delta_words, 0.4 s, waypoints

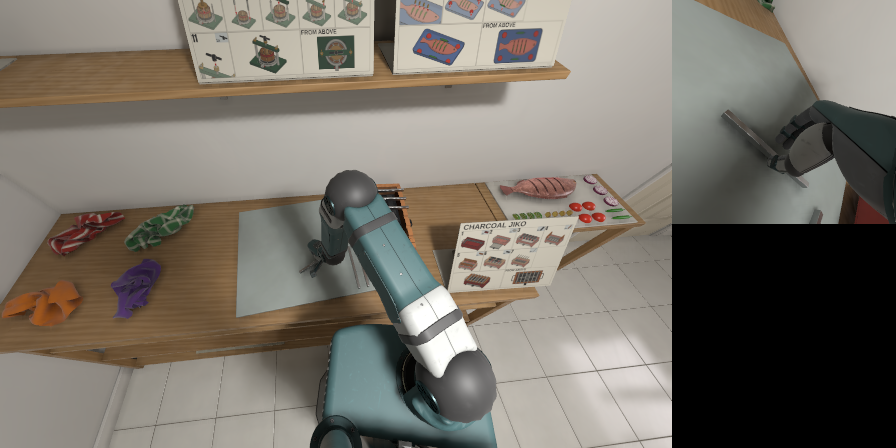R -72 908 469, 7 100 5, -58 0 81, 22, tips 15 28 125, 21 65 126, 4 65 125. Base. Head 7 55. Camera 953, 0 82 57, 100 0 0

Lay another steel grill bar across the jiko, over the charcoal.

R down 19 away 1 tipaway 0t500500500 B500500500
